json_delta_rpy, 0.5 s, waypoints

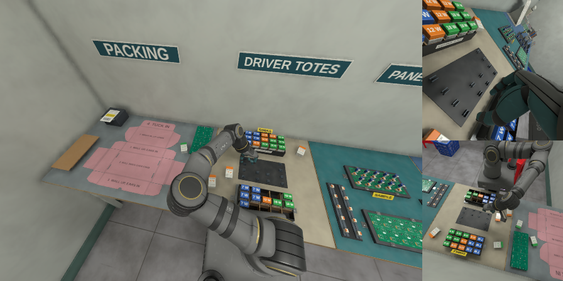R 399 32 123, -9 7 -99, -7 -100 -6, 25, tips 12 13 105, 13 65 105, 5 36 62. Base. Camera 15 168 751, 62 7 -78, 12 -99 0

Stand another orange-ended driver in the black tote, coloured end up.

{"arm": {"position": {"x": -0.2, "y": 0.3, "z": 0.0}, "rotation": {"roll": 0.0, "pitch": 0.1, "yaw": 0.0}, "thumb": {"thumb_x": -0.6, "thumb_y": 0.3, "thumb_z": -0.1}, "index": {"index_x": 0.0, "index_y": -0.3, "index_z": 0.1}, "middle": {"middle_x": 0.0, "middle_y": 0.0, "middle_z": -0.3}}, "base": {"forward": 5.6, "left": 2.9, "turn_left": 0.0}}
